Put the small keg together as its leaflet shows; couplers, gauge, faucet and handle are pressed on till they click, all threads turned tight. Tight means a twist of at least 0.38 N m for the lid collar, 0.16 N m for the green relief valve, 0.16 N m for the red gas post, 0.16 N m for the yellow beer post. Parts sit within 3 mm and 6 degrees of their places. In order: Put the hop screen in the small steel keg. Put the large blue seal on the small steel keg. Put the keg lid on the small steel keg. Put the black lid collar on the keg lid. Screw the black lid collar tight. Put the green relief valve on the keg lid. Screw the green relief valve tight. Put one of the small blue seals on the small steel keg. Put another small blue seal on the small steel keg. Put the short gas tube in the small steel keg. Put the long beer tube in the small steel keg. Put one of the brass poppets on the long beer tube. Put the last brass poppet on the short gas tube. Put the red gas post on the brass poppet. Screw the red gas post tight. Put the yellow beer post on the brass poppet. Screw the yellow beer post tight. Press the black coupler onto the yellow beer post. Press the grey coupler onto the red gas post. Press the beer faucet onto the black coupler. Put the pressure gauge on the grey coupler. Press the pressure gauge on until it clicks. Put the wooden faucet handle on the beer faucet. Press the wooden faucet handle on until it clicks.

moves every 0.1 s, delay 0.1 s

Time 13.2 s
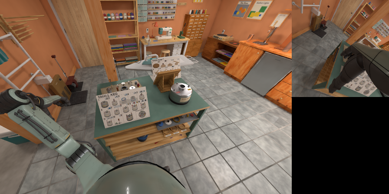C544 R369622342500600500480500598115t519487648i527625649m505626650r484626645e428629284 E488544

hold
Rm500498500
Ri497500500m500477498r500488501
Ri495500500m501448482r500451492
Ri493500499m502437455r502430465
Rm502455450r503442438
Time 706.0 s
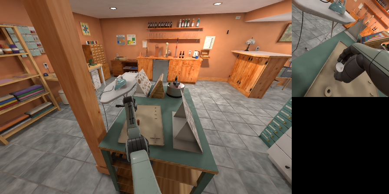C530 R467653436500600503506497600041t519526648i530586650m508587650r487548579e490611322 E578530

Ri500495500m500496500
Ri500495500m500496500
Ri500495500m500496500
Ri501500500m500501500
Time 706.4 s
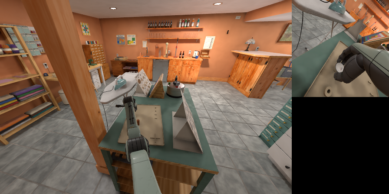C530 R467653436500600503506497600038t519525649i531581650m508582650r487548579e490611322 E578530

Rt501507499i500499499m500499499
Rt501512498i499496499m500496499r500500497
Rt501515497i499493498m500494498r500500496
Rt501513498m500493498
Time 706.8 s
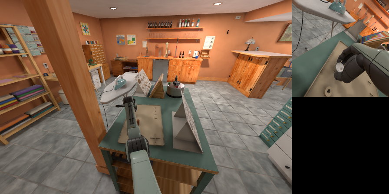C530 R467653436500600503506497600035t519527648i531581650m508582650r487548578e490611322 E578530

Rt501513498i499492498m500493498r500500497
Rr500500497
Rr500500497
Rr500501497
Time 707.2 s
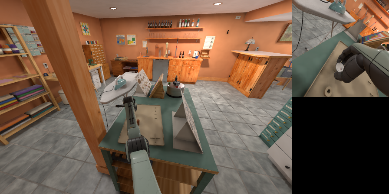C530 R467653436500600503506497600035t519527649i531580649m508581649r487549573e490611322 E578530

R500491499t501514497i499494499r500501497
R501475498500501500500
R503460497500502500500r500501497
R505452495500503500500
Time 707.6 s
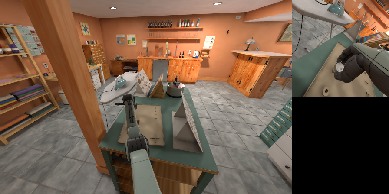C530 R467646436500600503508497600035t519527648i531580650m508582650r487550570e490610322 E578530

R506448493500504500500
R507447493499504500500i499493498r500502499
R507447493499504500500
R507447492499505500500
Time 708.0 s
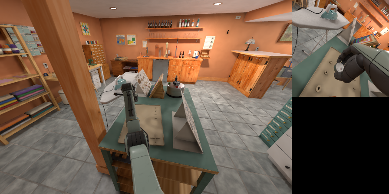C530 R470623433500600503513497599034t519527648i531580650m508582650r487551568e489604324 E578530

R507447492499505500500
R507447493500504500500
R507447493500504499500
R507447492499504499500
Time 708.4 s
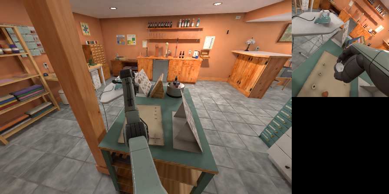C530 R473599430500600503520497598034t519527648i531580650m508582650r487552567e489592327 E578530

R507447492499504500500
R508447492500504500500
R508447492500504500500
R507448492500504500500
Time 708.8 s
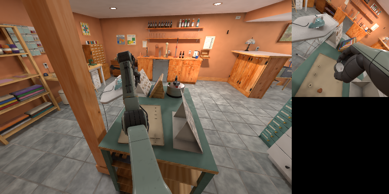C530 R477576426501600503527497596034t519527648i531580650m508582650r487552567e489576329 E578530

R506452493500504500500
R505459494500503500500
R505468495500503499500
R504477496
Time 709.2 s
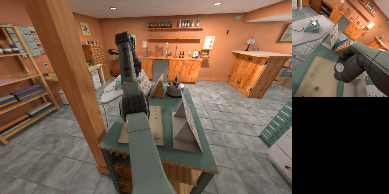C530 R479556423501600502532497595034t519527648i531580650m508582650r487552567e489557329 E578530

R501486498500501500500
hold
R500499500
hold
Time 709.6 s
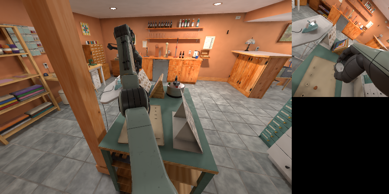C530 R480551423501600502533498594034t519527648i531580650m508582650r487552567e489549327 E578530

hold
B502500499
B508500496
B517500491
B527500485
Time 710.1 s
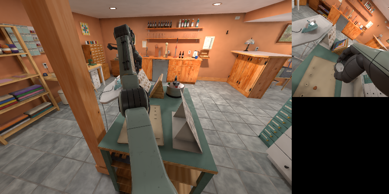C530 R480551423502600502533497594034t519527648i531580650m508582650r487552567e490549327 E578530

B535499481
B542499477
R503499500 B547499476
B552499473
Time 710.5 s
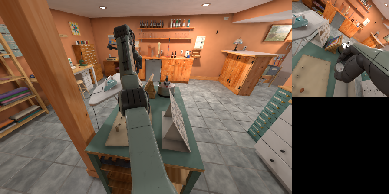C530 R480551423501600502534497594034t519527648i531580650m508582650r487552567e489549327 E578530

B556498470
R502500499 B558498469
B559498470
B559498470
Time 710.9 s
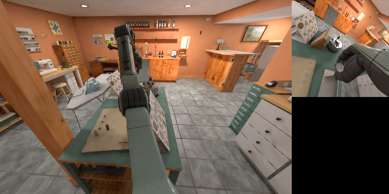C530 R481551423501600502534498594034t519527648i531580650m508582650r487552567e489549327 E578530

B556498471
B553499473
B548499475
B542499477
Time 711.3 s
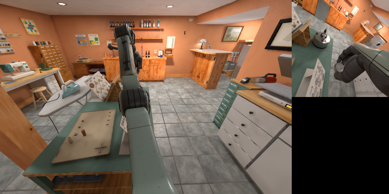C530 R480551423501600502533498594034t519527648i531580650m508582650r487552567e489549327 E578530

B535499481
R497499499 B527499486
B519500491
B510500496
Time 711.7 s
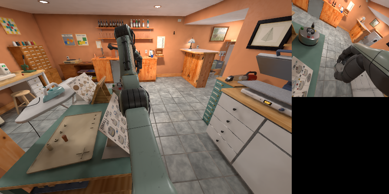C530 R480551423501600502533498594034t519527648i531580650m508582650r487552567e489549327 E578530

hold
hold
hold
hold
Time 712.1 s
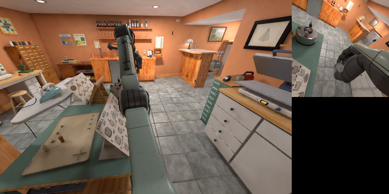C530 R480551423501600502533498594034t519527648i531580650m508582650r487552567e490549327 E578530

hold
hold
hold
hold
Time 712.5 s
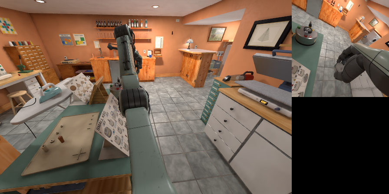C530 R480551423501600502533498594034t519527648i531580650m508582650r487552567e489549327 E578530

B502500502
B506500506
B510500512
B514500517
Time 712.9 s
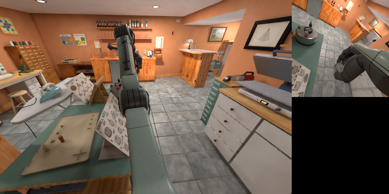C530 R480551423501600502533497594034t519527648i531580650m508582650r487552567e490549327 E578530

B518500520
B522501524
R500500500 B525501529
B529501532
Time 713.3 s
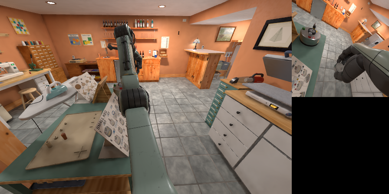C530 R480551423501600502533497594034t519527648i531580650m508582650r487552567e489549327 E578530

B533501535
B536501540
R501499500 B539502543
B543502547
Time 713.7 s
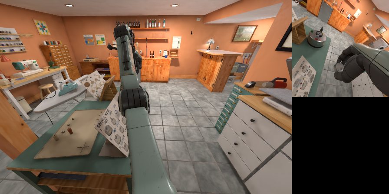C530 R480551423501600502533497594034t519527648i531580650m508582650r487552567e489549327 E578530

B545502549
R501500500 B548502552
B551503555
B553503558
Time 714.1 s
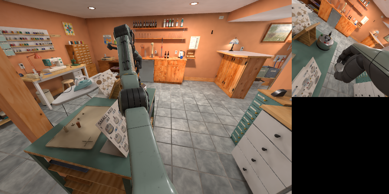C530 R480551423501600502533497594034t519527648i531580650m508582650r487552567e489549327 E578530

B555503559
R500500500 B557503560
B558504563
R500500500 B560504566
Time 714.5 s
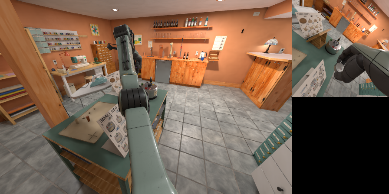C530 R480551423501600502533497594034t519527648i531580650m508582650r487552567e489549327 E578530

B561504566
B562504566
B563504567
B564504568
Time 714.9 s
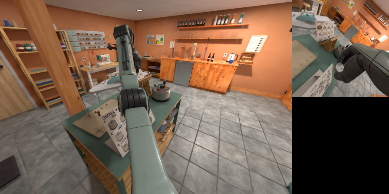C530 R480551423501600502533497594034t519527648i531580650m508582650r487552567e489549327 E578530

R500500500 B564505569
B563505569
B562505566
B562504565
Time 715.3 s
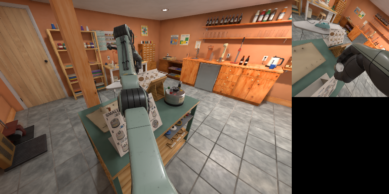C530 R479551423501600502533498594034t519527648i531580650m508582650r487552567e489549327 E578530

B561504564
B560504565
B559504564
B557504561
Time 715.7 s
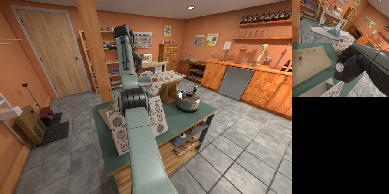C530 R479551423501600502533498594034t519527648i531580650m508582650r487552567e489549327 E578530

B555504559
B553504556
B551504554
R500500500 B548503550
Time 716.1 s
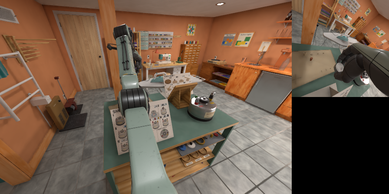C530 R479551423501600502533498594034t519527648i531580650m508582650r487552567e489549327 E578530

B546503546
B543503543
R500499500 B539502539
B536502534
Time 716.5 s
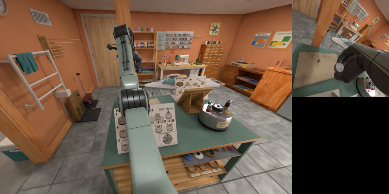C530 R480551423501600502533498594034t519527648i531580650m508582650r487552567e489549327 E578530

B533502532
R500500499 B530501528
B526501522
R501500500 B522501519
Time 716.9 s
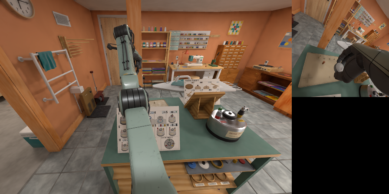C530 R480551423501600502533497594034t519527648i531580650m508582650r487552567e489549327 E578530

B518501516
R500499499 B514501512
B510500509
B507500506
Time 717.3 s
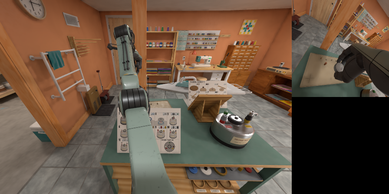C530 R480551423501600502533498594034t519527648i531580650m508582650r487552567e489549327 E578530

hold
hold
hold
hold
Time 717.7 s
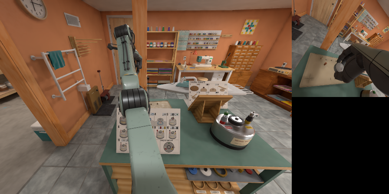C530 R480551422501600502533498594034t519527648i531580650m508582650r487552567e489549327 E578530

hold
hold
hold
hold
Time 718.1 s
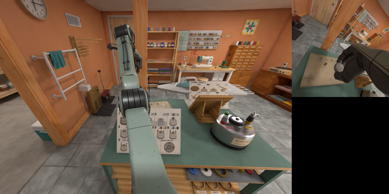C530 R480551422501600502533498594034t519527648i531580650m508582650r487552567e489549327 E578530

hold
hold
R516503497
R532507495
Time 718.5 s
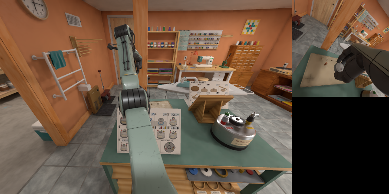C530 R481551422501600502533497594034t519527648i531580650m508582650r487552567e489549327 E578530

R544511495
R550512494
R552512493500502500500
R551511492499504500500
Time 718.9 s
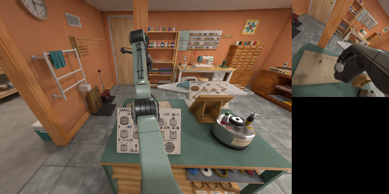C530 R501556420501600503534497594034t519527648i531580650m508582650r487552567e499562331 E578530

R551511492499508500500
R551511492500512500500
R551512492499513500500
R551512491499513499500
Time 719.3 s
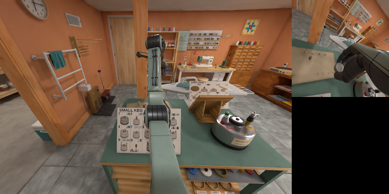C530 R524561416501600503547497588034t519527648i531580650m508582650r487552567e512571332 E578530

R550512491500513499500
R550512490500513500500
R550513489499513500500
R550512489500514499500
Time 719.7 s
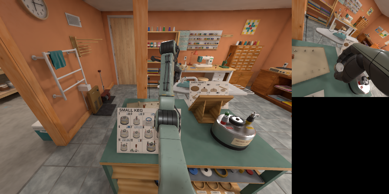C530 R547567412501600502564498577034t519527648i531580650m508582650r487552567e523577332 E578530

R550512489500513499500
R549513488500513500500
R549513487500513500500
R549513486500513499500
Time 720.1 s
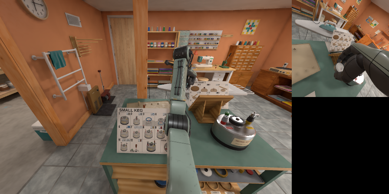C530 R569573407501600502578498562034t519527648i531580650m508582650r487552567e534581330 E578530

R549513485499513499500
R549512484500513500500
R548512483500513500500
R548513482500513499500
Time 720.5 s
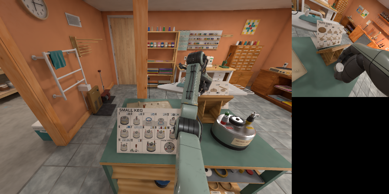C530 R591579400502600501589498545034t519527648i531580650m508582650r487552567e545584327 E578530

R547514481500513499500
R546515481500513500500
R546515481500513500500
R546515480500513499500
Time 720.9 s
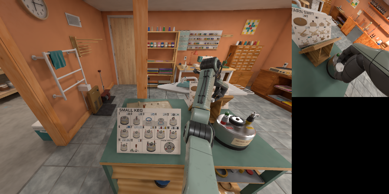C530 R612585392502600501596498526034t519527648i531580650m508582650r487552567e555586322 E578530

R545517480500513499500
R543519482500513499500
R535520485500511500500
R526520489500508500500
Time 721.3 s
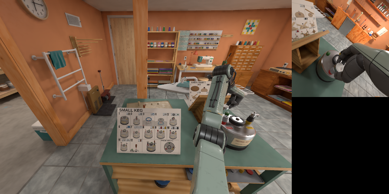C530 R632593383502600500600498507034t519527648i531580650m508582650r487552567e564587318 E578530

R514519494500505499500
R504516498
R500509499
hold
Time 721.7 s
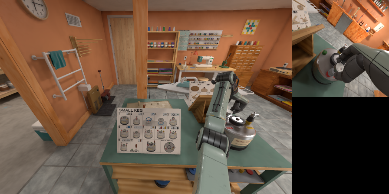C530 R637601381502600500600498500034t519527648i531580650m508582650r487552567e567590315 E578530

hold
hold
hold
hold
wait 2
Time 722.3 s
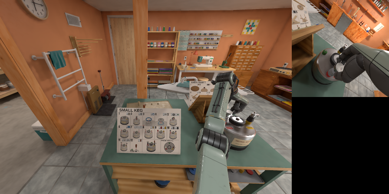C530 R637601381503600500600497501034t519527648i531580650m508582650r487552567e567591315 E578530

hold
R499502500500504500500
R499503500499507499500
R500503500
R500504500
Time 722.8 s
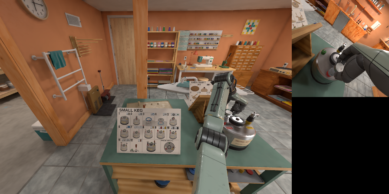C530 R637602381503600499600497495034t519527648i531580650m508582650r487552567e566590316 E578530

R500505500
R500505500
R500506500
R500506500
